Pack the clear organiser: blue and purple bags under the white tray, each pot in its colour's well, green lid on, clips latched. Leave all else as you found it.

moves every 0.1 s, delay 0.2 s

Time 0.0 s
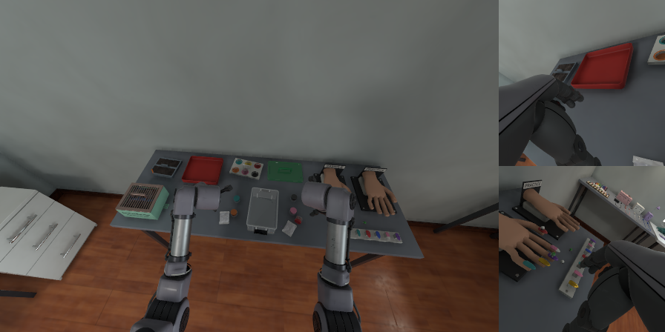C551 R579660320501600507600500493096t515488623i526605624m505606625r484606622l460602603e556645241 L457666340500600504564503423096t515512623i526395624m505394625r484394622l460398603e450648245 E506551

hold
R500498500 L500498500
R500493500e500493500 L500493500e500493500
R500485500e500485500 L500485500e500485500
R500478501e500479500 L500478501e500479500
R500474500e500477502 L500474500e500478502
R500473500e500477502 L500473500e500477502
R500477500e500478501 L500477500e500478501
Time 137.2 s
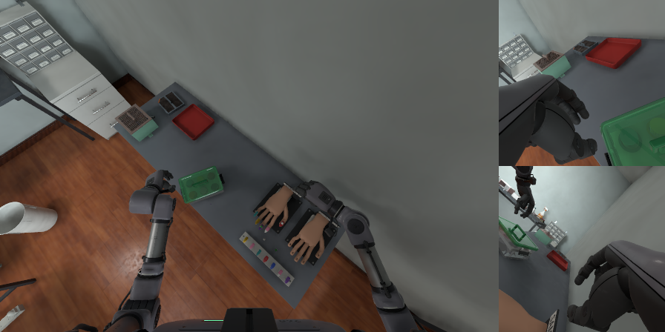C569 R546678292461581544434442548017t515524624i522569625m505544574r489540566l473537560e595638178 L405691301515598512550503413031t515476625i522431625m505430625r489460566l473462559e421650194 E500569

B531528575
B529526569
B525522558
B521518549
B515513535
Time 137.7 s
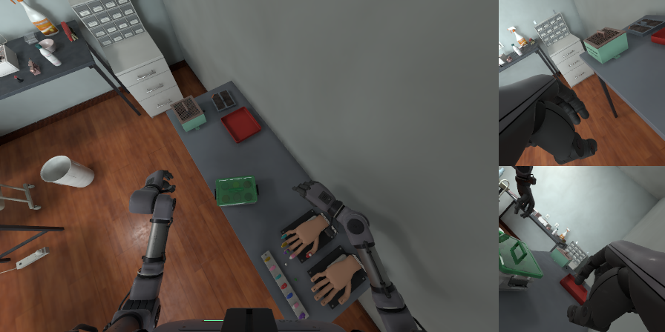C569 R545678295461581544434442548017t515524624i522569625m505544574r489540566l473537560e594638181 L404691304515598512550503413031t515476625i522431625m505430625r489460566l473462559e421650196 E500569

B508507520
hold
hold
hold
hold
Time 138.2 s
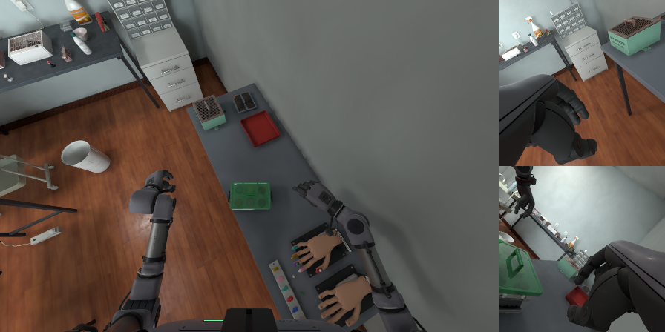C568 R552679292462581545436442550017t515524624i522569625m505544574r489540566l473537560e597639181 L412691306515598511547503412031t515476625i522431625m505430625r489460566l473462559e424651197 E500569

hold
hold
hold
Rt500497501i500505501m500500503r500500501
Rt500487502i501516502m500501518r500499512l500499504
Rt500476502i502524502m500520541r500507535l500500524
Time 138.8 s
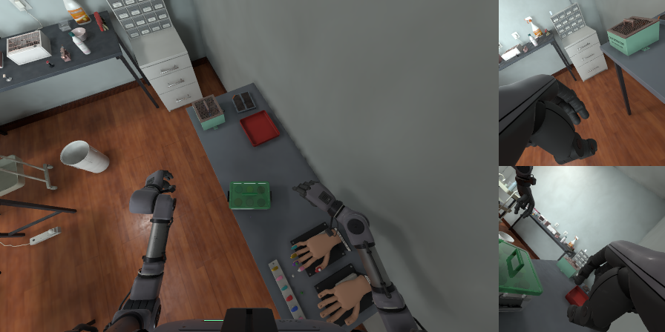C568 R552679292462581545436442550017t515524624i522569625m505544574r489540566l473537560e597638181 L412692306515598511547503412031t515476625i522431625m505430625r489460566l473462559e424651197 E500569

Rt501471499i503530498m500550546r497541553l496522545
Rt501476497m500559532r496559544l490552542
Ri501512497m500544511r496554520l487564519
Rm500521500r498527503l491544499
Rr499515498l497516495
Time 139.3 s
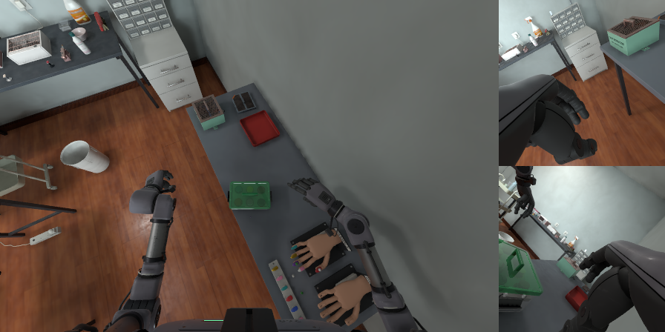C568 R552679292462581545436442550084t515494625i526602626m505586625r487572621l470557605e597638181 L412692306515598511547503412031t515476625i522431625m505430625r489460566l473462559e424651197 E500569

Rt500504501i501507497m500508499r499507499l499502499
Rt501511501i501506497m500514496r499514496l499504498
Rt503523503m500514496r499513495l499504498
Rt504529503i501506497m500514495r499513495l499504498
Rt504531499i501506497m500513494r499513494l499504497
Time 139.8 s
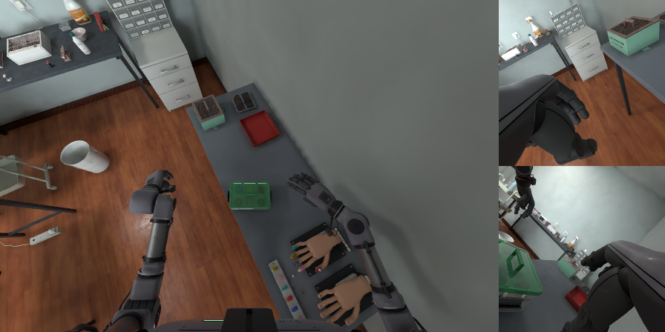C568 R552679292462581545436442550096t516496625i526609623m505615623r484610621l461600605e597638181 L412692306515598511547503412031t515476625i522431625m505430625r489460566l473462559e424651197 E500569

Rt504531496m500513493r499513493
Rt504531493i501506498m500513493r499512492l499504497
Rt503525493m500510494r499512491
Rt503520493i501506497m500508495r499511491
Ri501507496m500506496r499511490
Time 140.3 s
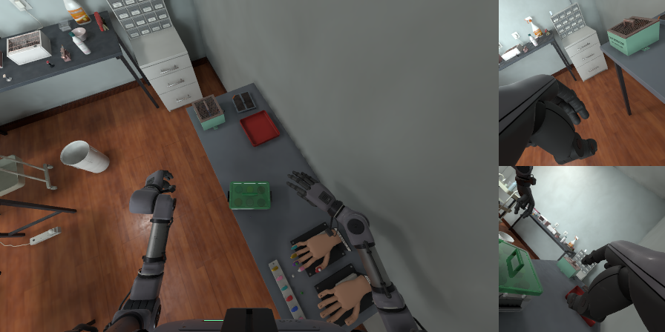C568 R552679292462581545436442550070t522537623i527612622m505634615r482629612l460602603e597638181 L412692306515598511547503412031t515476625i522431625m505430625r489460566l473462559e424651197 E500569

Ri501508495r499509491l499504497
Rt500502499m500504498
Ri501508495m500503498
Ri501509493m500503498l499504497
Rm500503498
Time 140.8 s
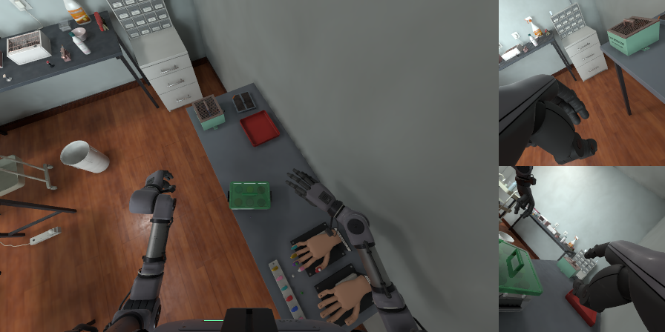C568 R552679292462581545436442550062t524557616i528623615m505645609r480645598l460603602e597638181 L412692306515598511547503412031t515476625i522431625m505430625r489460566l473462559e424651197 E500569

Ri501505496
R500499500m500503498l499504497
Rm500503498
Ri501504496m500503498
Ri501504495m500503497l499504497
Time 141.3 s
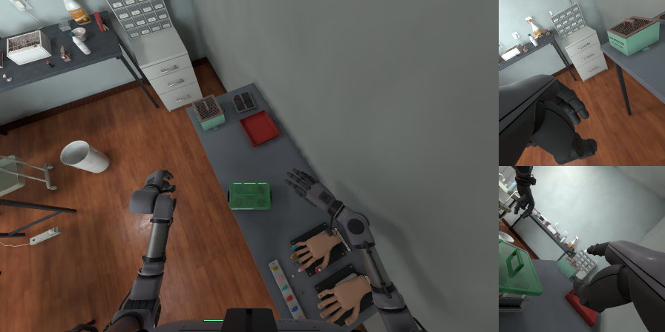C568 R552678292462581545436442550068t524557616i529632609m505649606r480645597l460604602e597638181 L412692306515598511547503412031t515476625i522431625m505430625r489460566l473462559e424651197 E500569

hold
Rm500502498 Lt502486500i501490501m500490501
Ri501505495l499504497 Lt504476495i501486501m500487503
Lt504476494i501486501m500486503
Rl499504497 Lt504477492i501486500m500486502
Ri501504495l499504497 Li501486499m500486501
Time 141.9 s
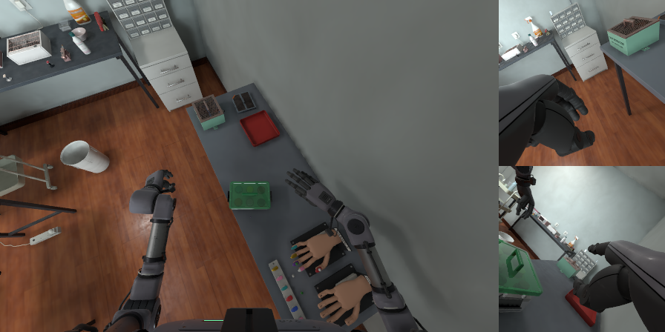C568 R552678292462581545436442550072t524557616i529635606m505654602r480645597l459606601e598638181 L412692306515598511547503412025t518460623i523420626m505420627r489460566l473462559e424651197 E500569

Ri501504495l499504497 Li501486498m500486500
Rl499504497 Li501486498m500486499
Ri501504495l499504497 Li501486496m500486498
Rl499504497 Li501487496m500486498
Ri501504495l499504497 Li501487495m500486497
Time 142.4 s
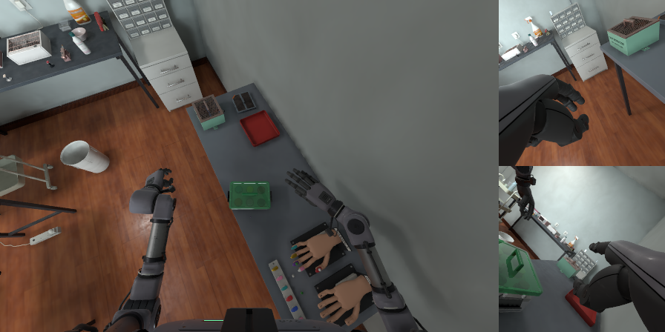C568 R552678292462581545436442550073t524557616i530638604m505654602r480645597l459609599e598638181 L412692306515598511547503412027t521442617i525401625m505401628r489460566l473462559e424651197 E500569

Rl499504497 Li501487494m500486496
Rl499504497 Li501489494m500486495
Rl499503497 Li501491495m500486494
R498506501499498500500l499503496 L503501499501503500500i501490494m500487493
R493518503498492499500 L510504498503510500500i501492494m500487492
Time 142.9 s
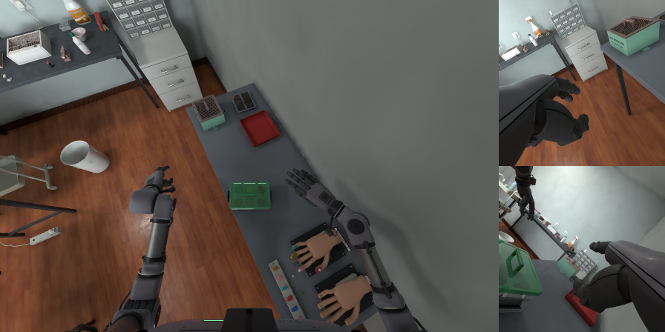C568 R552678292462581545436442550074t524557616i530639602m505654602r480645597l457615594e598638181 L412692306515598511547503412048t521442616i527380617m505378623r489460566l473462559e424651197 E500569

R488529506497487499500 L515507498505515500500m500487492
R485537508496484499500l499503496 L518508498507518499500i501495496m500488491
R484540509495483499500 L518507498507519499500m500490492
R483542509495481499500 L518508496506519499500m500492493
R483541509495481498500 L518508497506519499500i501495496
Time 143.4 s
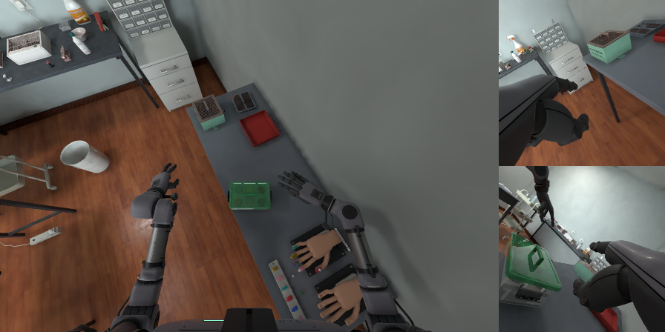C568 R548689294457583536428444541074t524557616i530639602m505654602r480645597l457615593e590645190 L417694305518597514530509405063t521442616i528372612m505358612r489460566l473462559e424650194 E500569

R484540509495482498500l499503496 L519508497506519498500i501496496m500496497
R486538507495484498500 L519507497507519498500i501496496m500497497
R489532506496488499500 L518508497507519499500i501496496
R493522503498492499500l499503496 L518508498507519499500
R497511501 L519508498506519499500i501496496m500499499
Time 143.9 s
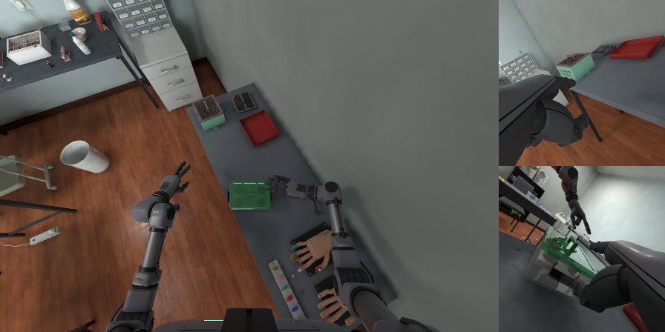C568 R538712298450586513416449519074t524557616i530639602m505654602r480645597l457616592e575651215 L428698304525595519495521402071t521442616i529366607m505348603r489460566l473462559e421649191 E500569

L519507498506519498500i501496496
Rl499503496 L519508497506520499500i501496496
L519508497506520499500i500497496
L519508498506519499500
Rl499503496 L519507498506519498500
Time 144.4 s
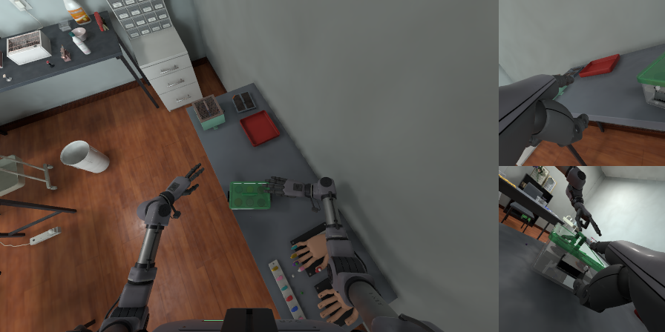C568 R537716298451586509415450515074t524557616i530639602m505654602r480645597l457617591e572651222 L438702302532593519463531412074t521442616i530360602m505347602r489460566l473462559e417648193 E500569

L519508498507519499500i500497496
L518507498507519499500
Rl499503496 L519508498506519499500
L519508498506519499500
L519507499506519499500
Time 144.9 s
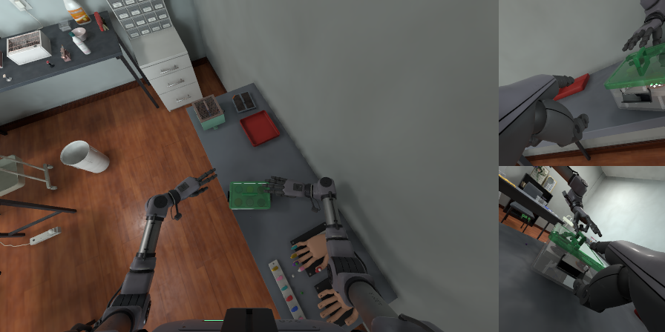C568 R537716298451586509415450515074t524557616i530639602m505654602r480645597l457618590e572651222 L448706301540590518437541434073t521442616i530361602m505347602r489460566l473462559e417649200 E500569

Rl499503496 L518507498506519499500
L519508498506519499500
L519508498505519499500
Rl499503496 L519508498505519499500
L516510499505517500500
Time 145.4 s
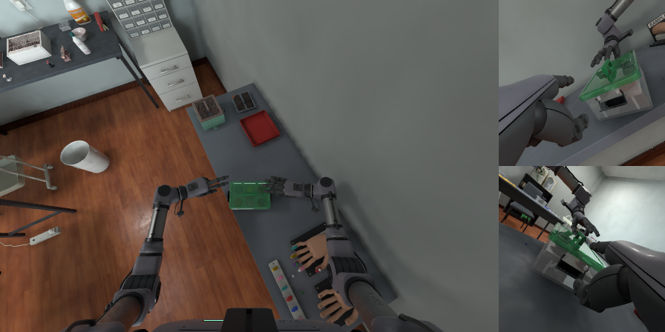C568 R537716298451586509415450515074t524557616i530639602m505654602r480645597l456619589e572651222 L457710300546588514422547460073t521442616i530361602m505347602r489460566l473462559e422651211 E500569

L512513499504512500500
Rl499503496 L508513499503508500500
hold
L501502500500501500500
Rl499503496
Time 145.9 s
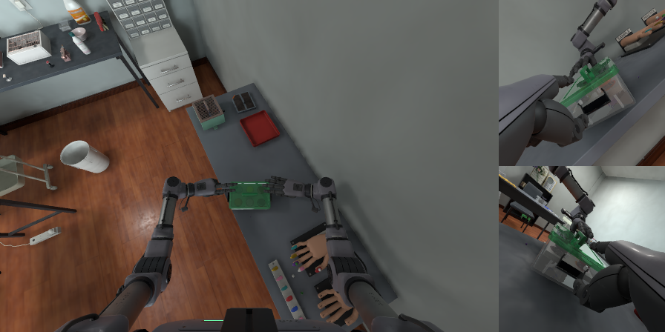C568 R537716298451586509415450515074t524557616i530639602m505654602r480645597l456620588e572651222 L465716299550586509415551486073t521442616i530361602m505347602r489460566l473462559e428651223 E500569

hold
R497504500500500501500 L503504500500500499500
R491511501500500503500l499503496 L509512500500500497500
R483515502500500505500 L517517500500500496500
R477514502l499503496 L523515501
R478508501500500498500l499503496 L522509500500500502500
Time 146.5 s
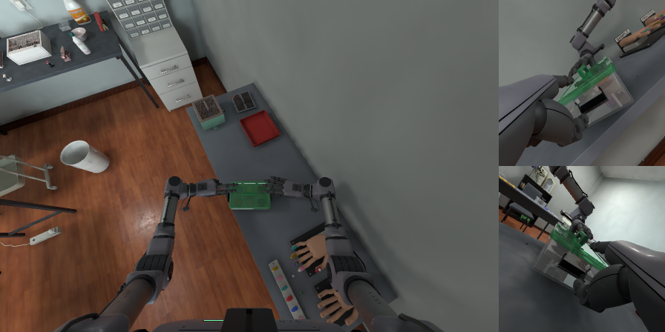C568 R535718298449586509416448515074t524557616i530639602m505654602r480645597l456621587e571651224 L466718299552585508416552486073t521442616i530361602m505347602r489460566l473462559e429651225 E500569

R485502499498500490500i501504495 L515502499499500510500i501496495
R495498499497500486500i501504495l500501498 L506498498498500514500i501496495
R503497499498500488500i501504495r500498502 L498497499498499512500i501496495
R507498499499500492500t500502499i500504495m500499501r500496505l500498502 L493498499499499508500t500501501i500497496m500501502
R508499499t501504499i500501498m500497504r501493508l500498503 L491498499i500500499m500504505
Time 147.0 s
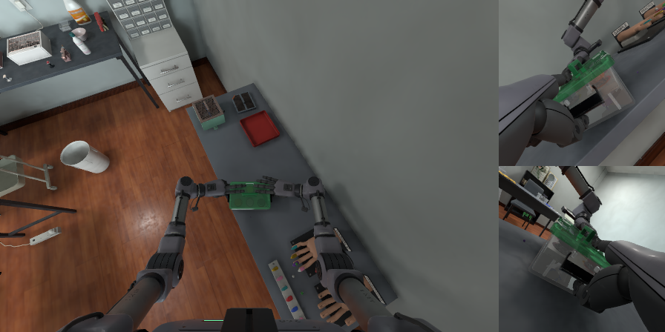C568 R528721299454589508413453516078t524556617i530644596m505654601r480647595l455625582e564652224 L474721299546589507413546486078t521444617i530355596m505346601r489460566l473462559e437652225 E500569

R507501499499500500500t501506498i500497504m500495506r501493509 L493501500500500500500t500501502i500504505m500507509
R503506499500500506500t501507497i499496506m500493508r501491510 L498505500501500493500t500499499i499507508m500506507
R498506499501500506500t501507495r501490510l500500499 L503506500501500493500t500498498i499507508
R494502499499500498500t500503497i500497504m500495505r501494506l500501498 L506501499499500502500i499508509m500498498
R495496498497501489500t500499499i499495506m500497503r501494506l500500499 L506496498498500511500i499508508m500496494
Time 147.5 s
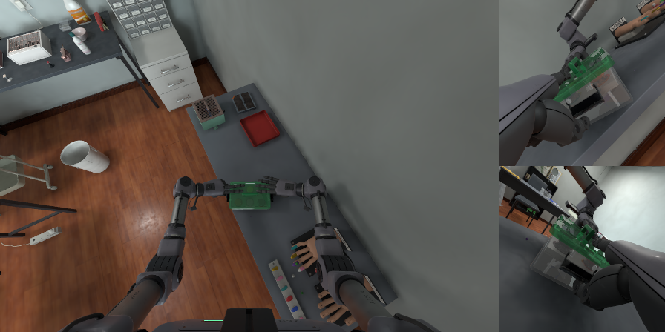C568 R530720299455589508412454516076t524558617i530644597m505654602r480646596l456622585e565652224 L472721299544589508412545485080t520445619i530355595m505345601r489460566l473462559e436652224 E500569

R498492498496501484500t500499498i499494506m500498501r501493507 L503493499497500516500t500498499i499507508
R502491498496500483500i500497504m500499501l500499501 L499492499497500517500i499508509m500496495
R504493499496500484500t501509495m500500499r501494507 L496492500497500515500t502492497i499508509m500496494
R505493499496500485500t503519490i499495504m500501499 L496492500497499513500t502490496i499510510m500496494
R505491499497500486500t503522489i499496505m500501500r501496506 L495490499498499513500i499509510m500498497
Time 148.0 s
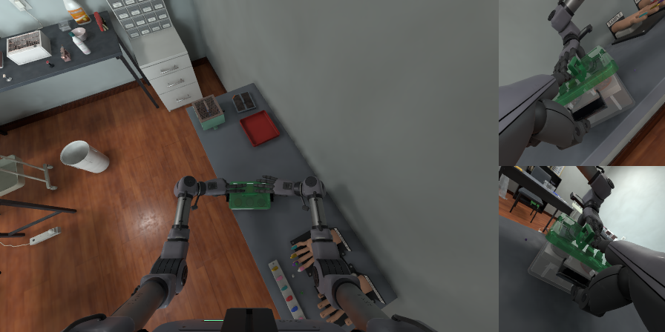C568 R529718299466594507408465517084t523548620i530642599m505652603r480644598l456622585e561653220 L472718299533594505407534485085t519450620i530356597m505344599r489460566l473462559e440653221 E500569

R505489499497500489500t503522488i499494506m500497504 L495487500498499511500i499510510m500499499
R505487499497501492500t501509496i499492508m500499502r500496504 L496485500499500508500i499510510m500500501
R505485500498501495500t500497503i499493506m500499500r500502498 L499485500i499507506m500501501
R503484500t499488507r500504495 L500486499i499504504m500501502
R506488496500501500500t498481509i500500499r500504495 L494489498500501500500i500499499
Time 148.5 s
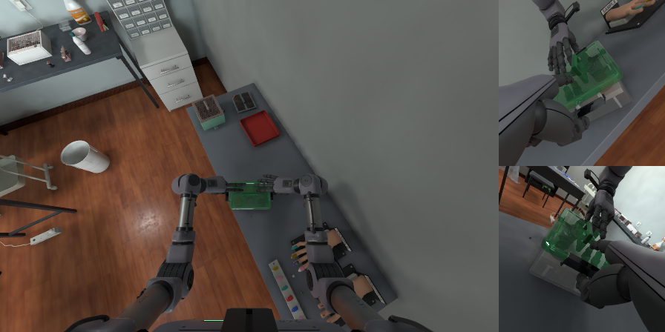C568 R532712299482598503403481518064t525566611i530638603m505652604r480642601l456622585e556653218 L469712299517598503403518484075t521442617i530362603m505342597r489460566l473462559e445653219 E500569

R517497488501502502500t498490505i501505496m500501499r500503495 L480496494500503497500i500496496m500499498
R530504480501504504500t500499500i501505496 L466503490500506495500i501496496m500501501
R537507475501506506500t501505497i500504497 L458506487500507494500m500503503
R540508475501506507500t501505497 L458507487500508493500i500498498
R540510475502506507500r500504495 L458510488500508492500
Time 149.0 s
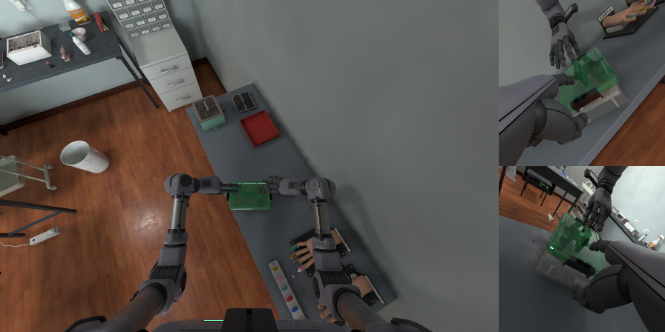C568 R539708295481598504404480521078t523552619i530638603m505653602r480644598l456622585e563653212 L461709297520598502403520488072t521440616i530363603m505344599r489460566l473462559e437653217 E500569

R531515481502505507500i500501499 L467515491501506492500
R517521489502503507500r500503497 L481521495501503493500
R505521497501501506500r500499500 L494520499500501495500
R501512500501500503500i500501499r500498502 L500512501
Rr500497503
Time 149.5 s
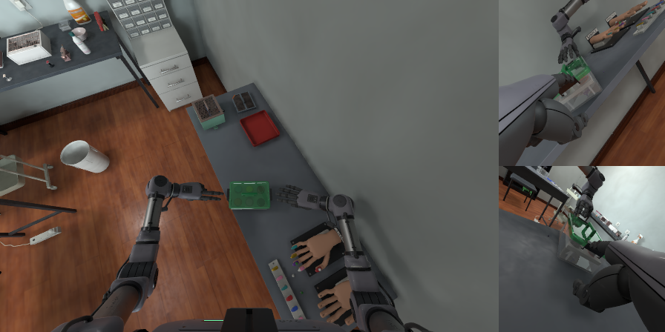C569 R555715284470595509410468529074t524557616i530640601m505653602r479648594l456622585e584649201 L444715291532595500405532499071t521440616i530361601m505347602r489460566l473462559e419649221 E500569

hold
R500501500 L500500499
hold
hold
R493500501500499500500 L505500500500499500500
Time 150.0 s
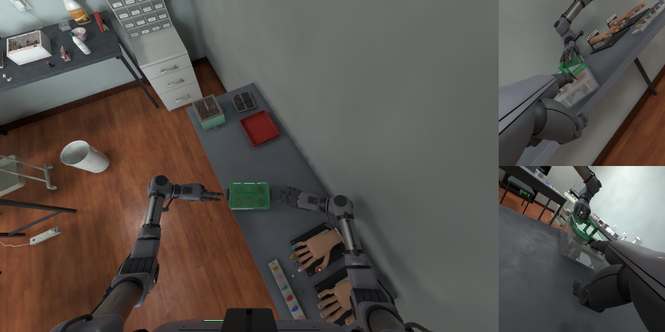C568 R555718284467594510411466529075t524557616i530641600m505653602r480645597l456622585e584649202 L444718291534594500406534499071t521440616i530361601m505347602r489460566l473462559e419649223 E500569

R488501502 L510501500
R489500502 L511501500
R495500501 L510501500
R496500500 L509502500
R494501500 L508502500
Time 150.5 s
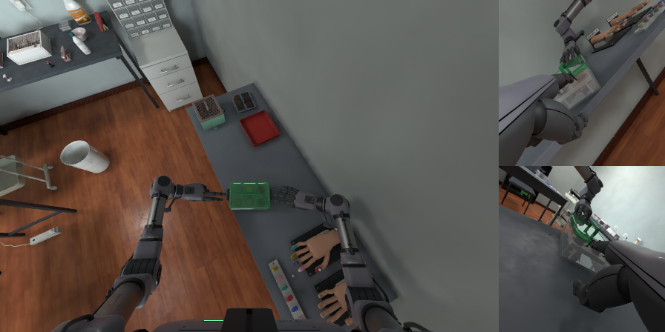C568 R552718285467594510410466528075t524557616i530641600m505653602r480645597l456622585e581650203 L447718291534594500406534498071t521440616i530361601m505347602r489460566l473462559e421649222 E500569

R492502500 L507502500m500498498
R491503500m500502498 L508502500
R490503500m500505495 L508502500
R489503500m500506493 L509503500m500495494
R489503500m500508490 L510503500m500493492
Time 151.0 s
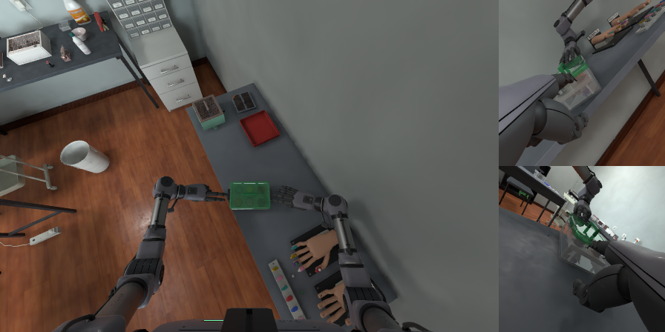C568 R550719285466593510411464528073t524557616i530641600m505651605r480645597l456622585e580650203 L450719291535594501406535498070t521440616i530361601m505350605r489460566l473462559e423650222 E500569

R488502499m500504494 L509503500500500503500m500492491
R487502499m500504495 L505501500m500492490
L499499500m500490488
R493501500m500505495 L489494500m500494492
R502497499500497495500 L481488500500500503500m500496494
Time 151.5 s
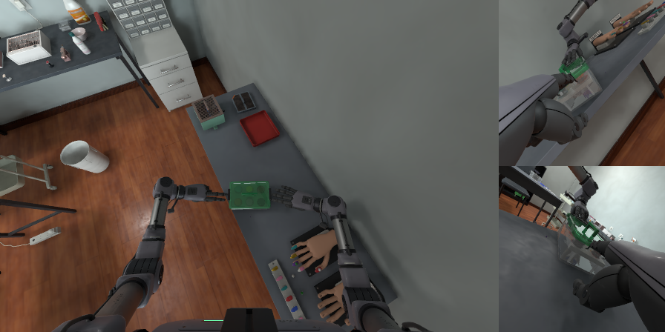C568 R549719285464593511413462530073t524557616i530641600m505650606r480645597l456622585e579650203 L450719291538593501407538497070t521440616i530361601m505350606r489460566l473462559e422650222 E500569

R514486498500500496500m500504495 L475479498500497501500m500496494
R522473495501505499500m500502496 L474471495500494498500m500496494
R516460491501511501500m500499500 L478466492501492496500m500496494
R504452488501515503500m500499501 L482465492501492495500m500496495
R497454489502515504500m500499502 L486469493500493495500
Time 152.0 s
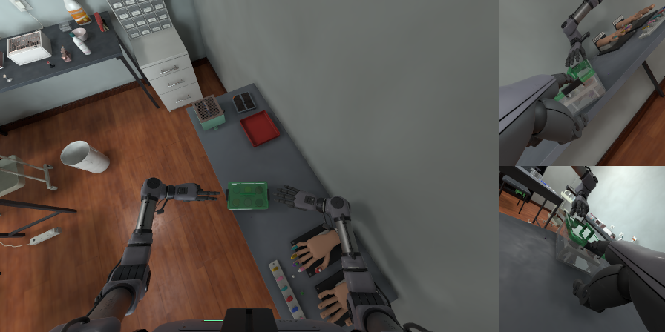C568 R552714284466593512412464532076t524557616i530641600m505655600r480645597l456622585e584649199 L440711291537593503407537494072t521440616i530361601m505346602r489460566l473462559e412647217 E500569

R497464492502512503500 L490477495500495496500m500498497
R499480496 L496488498500497497500m500501500
R499492499500502501500 L498495500m500502502
Lm500503503
hold
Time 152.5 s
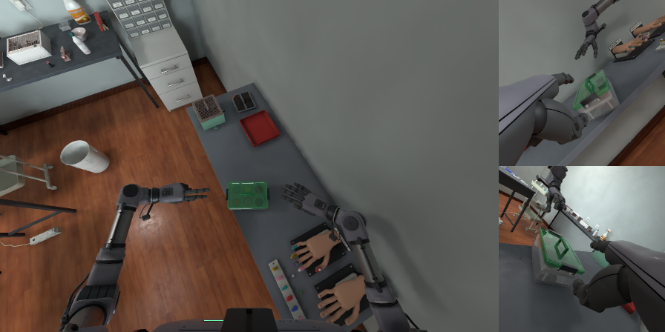C569 R553695280466592521422460548075t524557616i530641600m505654602r480645597l456622585e594641182 L435698288542590507411543485073t521440616i530361601m505343598r489460566l473462559e398641208 E500569

hold
hold
hold
hold
hold
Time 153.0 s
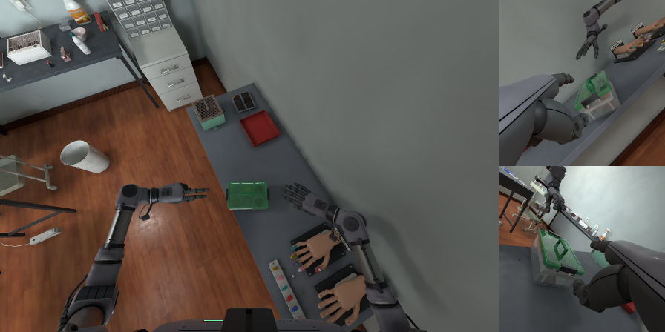C568 R553694280466591521422460548075t524557616i530641600m505654602r480645597l456622585e594641182 L434697288543590507411544484071t521440616i530361601m505347601r489460566l473462559e398641208 E500569

hold
hold
hold
hold
hold
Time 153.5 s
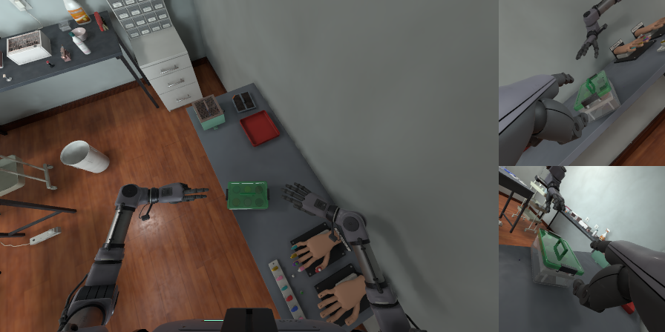C568 R553694280466591521422460548075t524557616i530641600m505654602r480645597l456622585e594641182 L434697288543590507411544484071t521440616i530361601m505347601r489460566l473462559e398641208 E500569

done
